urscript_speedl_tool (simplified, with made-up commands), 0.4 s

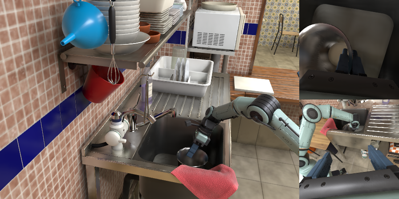R 708 412 1126, -80 57 -17, -17 5 98, 94. L 215 798 1075, -45 88 -17, 13 26 96, 11. Camera 917, 1 43 90, 100 -3 0

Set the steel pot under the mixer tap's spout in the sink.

right: speedl(in_tool([0.000, 0.000, 0.000, 0.00, 0.00, 0.00]), a=5)
right: rq_move(0)
left: speedl(in_tool([0.119, 0.027, 0.038, -0.21, 0.15, 0.47]), a=5)
left: rq_move(255)
